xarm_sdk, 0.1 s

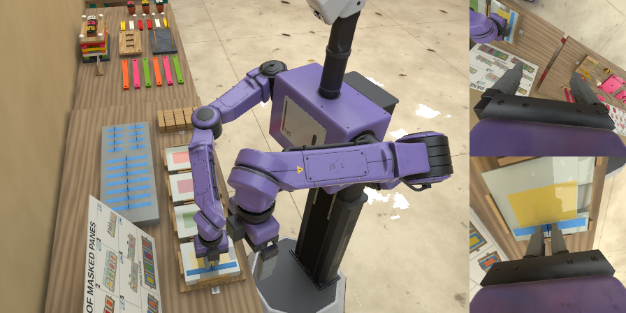R 493 102 32, 0 0 -100, -96 28 0, 18. L 521 334 423, 0 0 -100, 0 100 0, 94. Base. Camera 765 673 1054, -38 -63 -68, -87 49 2
right.set_servo_cartesian([492.9, 102.4, 32.0, -179.9, 0.2, -106.5])
right.set_gripper_position(158)
left.set_servo_cartesian([520.7, 334.5, 423.2, -180.0, 0.0, -180.0])
left.set_gripper_position(850)
base.move(0.0, 0.0, 0.0)

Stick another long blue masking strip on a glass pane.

right.set_servo_cartesian([495.6, 75.1, 49.7, -179.9, 0.0, -106.6])
left.set_servo_cartesian([520.5, 334.1, 423.4, -180.0, 0.0, -179.9])
